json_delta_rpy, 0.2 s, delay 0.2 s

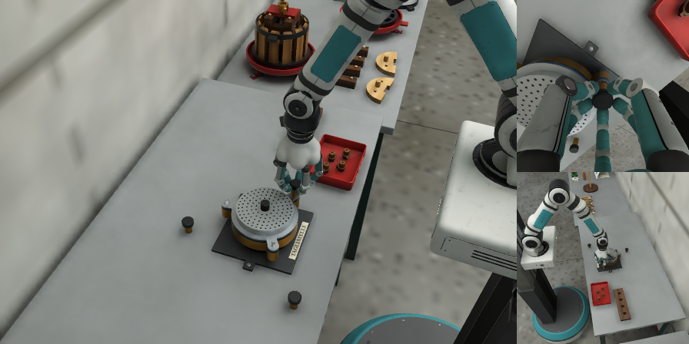R 485 4 112, 0 0 -100, -97 23 0, 28, tips 0 -22 147, 21 -6 148, 13 18 147, -13 17 147, -21 -7 147. Base. Camera 230 870 1010, 27 -67 -69, -92 -39 2

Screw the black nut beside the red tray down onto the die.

{"arm": {"rotation": {"roll": -0.1, "pitch": 0.0, "yaw": -22.7}, "grip": 0.06, "thumb": {"thumb_x": 0.0, "thumb_y": 6.4, "thumb_z": -4.2}, "index": {"index_x": -8.6, "index_y": 3.0, "index_z": -7.7}, "middle": {"middle_x": -5.4, "middle_y": -6.7, "middle_z": -6.6}, "ring": {"ring_x": 4.5, "ring_y": -6.5, "ring_z": -7.4}, "little": {"little_x": 7.5, "little_y": 2.3, "little_z": -7.4}}}
